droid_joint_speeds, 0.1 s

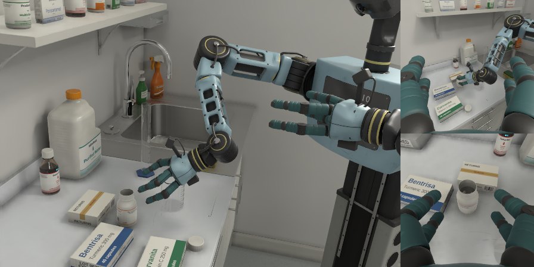R joints 105 31 -132 109 37 -81 -143, 573 -229 121, 72 -44 -55, -52 -85 0, 72, tips 19 -43 131, 19 45 131, -19 45 131, -19 -45 131. L joints 31 40 0 125 -73 64 -117, 436 107 427, 28 -96 -7, -96 -28 -6, 112, tips 19 66 131, 19 -66 131, -19 -66 131, -19 66 131. Torso joints 785. Camera 985 607 666, -51 -76 -39, -84 53 7

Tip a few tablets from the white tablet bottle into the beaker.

[-0.28, 0.02, 0.10, -0.34, -0.17, 0.16, -0.11, 0.62, 0.000, 0.026, 0.001, 0.000, -0.015, 0.000, 0.000, -0.015, 0.000, 0.000, 0.015, 0.000, 0.04, 0.00, -0.02, -0.01, 0.00, 0.00, 0.03, 0.00, 0.000, 0.000, 0.000, 0.000, 0.000, 0.000, 0.000, 0.000, 0.000, 0.000, 0.000, 0.000, -0.009]
